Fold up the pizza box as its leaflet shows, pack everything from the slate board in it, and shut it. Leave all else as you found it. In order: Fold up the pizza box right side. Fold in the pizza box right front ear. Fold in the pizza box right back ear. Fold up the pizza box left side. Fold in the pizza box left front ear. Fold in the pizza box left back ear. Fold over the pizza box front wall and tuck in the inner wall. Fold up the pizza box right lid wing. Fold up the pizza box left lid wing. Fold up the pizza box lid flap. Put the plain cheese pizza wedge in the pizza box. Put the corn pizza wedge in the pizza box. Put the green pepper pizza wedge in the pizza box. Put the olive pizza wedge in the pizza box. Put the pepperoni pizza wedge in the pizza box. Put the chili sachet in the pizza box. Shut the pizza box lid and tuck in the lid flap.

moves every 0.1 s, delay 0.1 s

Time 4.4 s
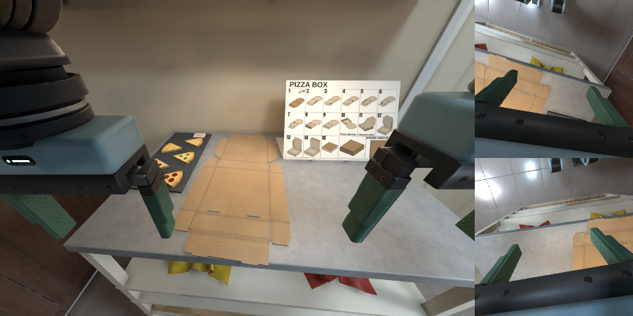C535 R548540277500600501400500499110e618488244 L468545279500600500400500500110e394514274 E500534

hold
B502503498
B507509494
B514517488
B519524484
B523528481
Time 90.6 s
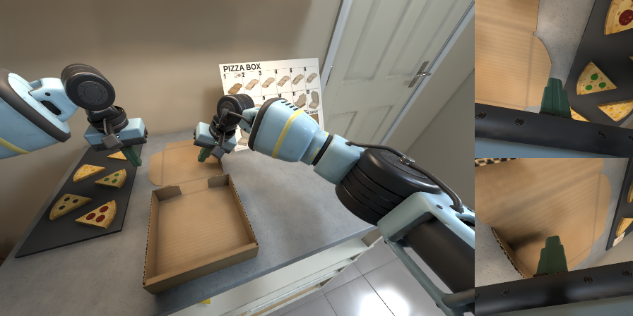C540 R473586354447584515417452472000e560551296 L430578339498599511405501469000e382540277 E503539

R500500500500500501500
L501500500500500500500
hold
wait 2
L500501500
R499500499
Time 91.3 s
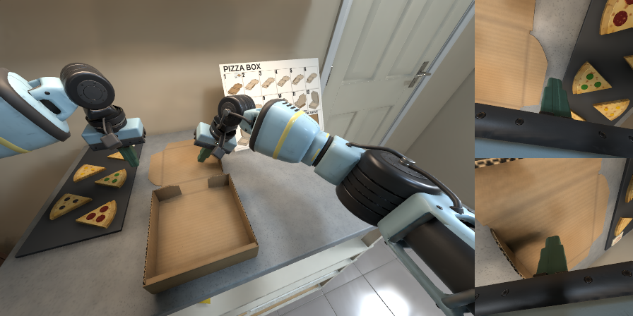C540 R473586354446583515417451472000e560551296 L430577339497599510405500468000e382540277 E503539

L500501501
hold
hold
hold
R499508499 L499520500
R498516499 L498537500500501500500
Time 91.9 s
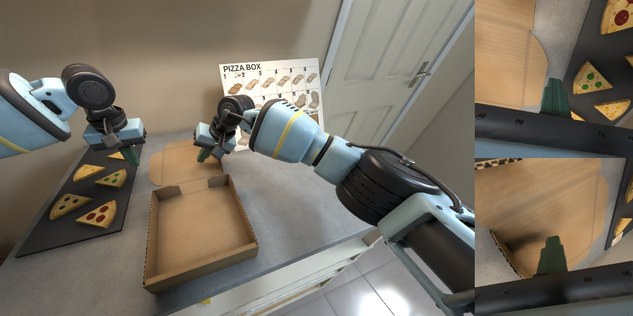C540 R473586354446583515417451472000e560551296 L430578339497599510405500468000e382540277 E503539

R498519500500501500500 L497538500
R499515500 L499526500
R500512499 L500514500
hold
hold
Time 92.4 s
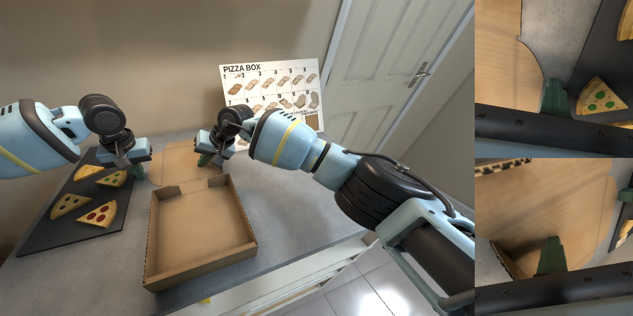C539 R472591354445582516418451472000e561555296 L429592340497599511405500469000e380547276 E503539

L503505501
R500511500 L507504502
R500512500 L510504503
L511503504e506497506
L509503504
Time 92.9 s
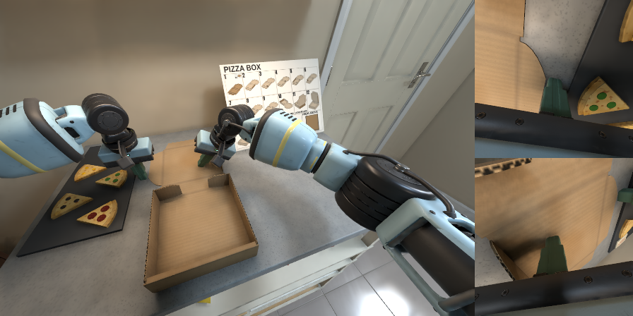C539 R472591355445582516418451472000e561555296 L430592340496599510405500468000e382547278 E503539

hold
hold
L505500503
L505497503
L506493503
L508489504
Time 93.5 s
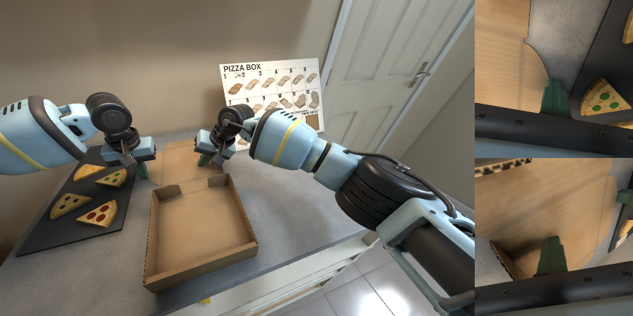C539 R472591354445582516418451472000e561555296 L431591340495599510405499468000e382545278 E503539

L510487505
L513486506
L517486507
L521488507
L523495508
